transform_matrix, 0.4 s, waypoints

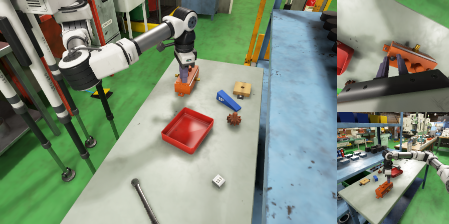R 681 -27 69, 0 -1 -100, -49 87 0, 22. Base. Camera 820 -701 536, -21 69 -69, 96 26 -4
matrix: -0.873 -0.488 -0.005 0.681 -0.487 0.873 -0.008 -0.027 0.008 -0.005 -1.000 0.069; gripper: 0.022
base: 0.000 0.000 0.000

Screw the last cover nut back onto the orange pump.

matrix: -0.875 -0.485 -0.006 0.680 -0.484 0.875 -0.010 -0.028 0.010 -0.006 -1.000 0.069; gripper: 0.009
base: -0.001 0.000 0.000
